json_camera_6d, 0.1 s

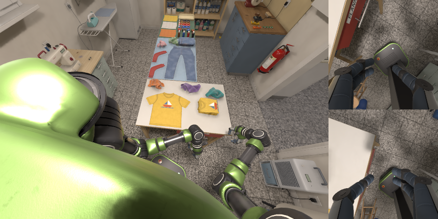R 521 211 845, 0 48 87, 30 83 -46, 40, tips 0 -29 146, 12 27 147, -12 27 147. L 206 302 807, 0 48 87, 30 84 -46, 39, tips 0 29 146, 12 -28 147, -12 -28 147. Base. Head 31 61. Camera 1794, 0 -49 -87
{"right": {"position": [0.521, 0.211, 0.845], "rotation": [0.954, -0.262, 0.145, 0.300, 0.835, -0.462], "gripper": 0.040, "thumb": [0.000, -0.029, 0.146], "index": [0.012, 0.027, 0.147], "middle": [-0.012, 0.027, 0.147]}, "left": {"position": [0.206, 0.302, 0.807], "rotation": [0.954, -0.260, 0.148, 0.299, 0.835, -0.461], "gripper": 0.039, "thumb": [0.000, 0.029, 0.146], "index": [0.012, -0.028, 0.147], "middle": [-0.012, -0.028, 0.147]}, "base": [0.000, 0.000, 0.000], "head": [0.536, 1.061]}

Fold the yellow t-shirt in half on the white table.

{"right": {"position": [0.521, 0.211, 0.845], "rotation": [0.954, -0.262, 0.146, 0.300, 0.834, -0.463], "gripper": 0.040, "thumb": [0.000, -0.029, 0.146], "index": [0.012, 0.028, 0.147], "middle": [-0.012, 0.028, 0.147]}, "left": {"position": [0.206, 0.302, 0.807], "rotation": [0.954, -0.259, 0.148, 0.299, 0.835, -0.462], "gripper": 0.040, "thumb": [0.000, 0.029, 0.146], "index": [0.012, -0.028, 0.147], "middle": [-0.012, -0.028, 0.147]}, "base": [0.005, -0.002, 0.029], "head": [0.536, 1.061]}
